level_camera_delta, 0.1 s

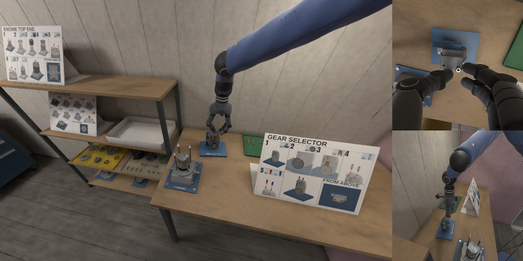R 121 450 576, 0 100 0, 100 0 0, 15, tips 0 -19 176, 15 18 178, -15 17 178. Base. Camera 1453, 0 62 79, 100 0 0

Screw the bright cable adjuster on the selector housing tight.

R503501501501449500493t500505500i500494500m500495500 B500500500
